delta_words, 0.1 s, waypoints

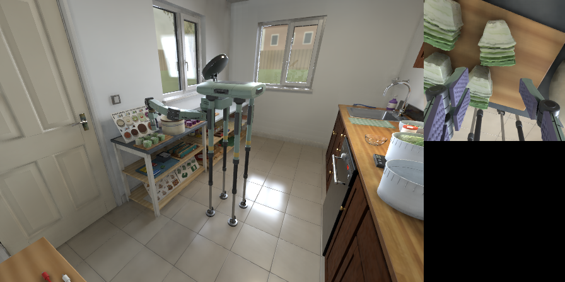R -535 561 1585, 9 100 -2, 18 0 98, 59. Base. Camera 1467, 0 41 91, 100 1 0

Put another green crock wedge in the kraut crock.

R left 3 down 4 away 2 tipaway 0 B500500500
